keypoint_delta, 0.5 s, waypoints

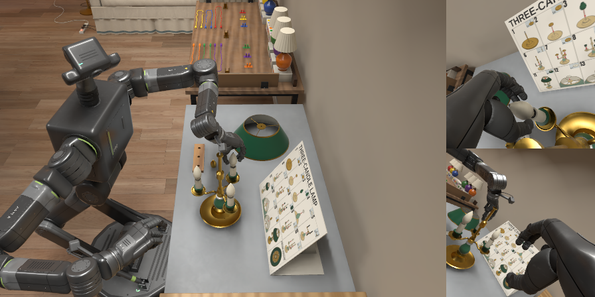R -193 858 553, 43 76 48, 51 -65 57, 49, tips 15 15 124, 24 79 125, 6 78 125, -10 40 66, -22 39 60. L 35 955 952, 0 100 0, -89 0 -45, 33, tips 15 -23 124, 24 -71 126, 6 -71 125, -10 -41 65, -21 -39 59. Base. Camera 1197, 0 69 73, 100 0 0

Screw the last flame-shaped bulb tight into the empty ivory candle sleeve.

R500500502500499499500499499t500500500i500500500m500500500r500500500l500500500 L501501501505499504491499497t500496500i500505500m500505500r500501501l500500500
